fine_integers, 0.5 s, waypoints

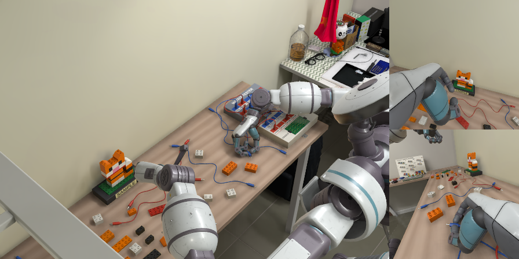R 609 -108 0, -57 31 -76, 47 88 0, 0, tips 26 43 133, 27 71 136, 9 54 92. L 636 399 277, 29 -50 -82, -87 -50 0, 6, tips 24 -39 134, 26 -77 136, 8 -54 93. Camera -244 1157 1560, 50 -54 -68, -74 -67 -1
60869,-10822,-42,-5958,-23802,-2233,0,2554,4332,13305,2744,7055,13577,888,5437,9234,63629,39911,27698,23689,-13667,7548,642,2421,-3895,13380,2637,-7725,13558,825,-5431,9310

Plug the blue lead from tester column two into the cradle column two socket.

60864,-10711,-239,-5955,-23795,-2254,8,2452,4874,13062,2831,6429,13230,891,5443,8726,63682,39939,27660,23689,-13666,7543,635,2462,-3810,13381,2632,-7702,13555,800,-5462,9303
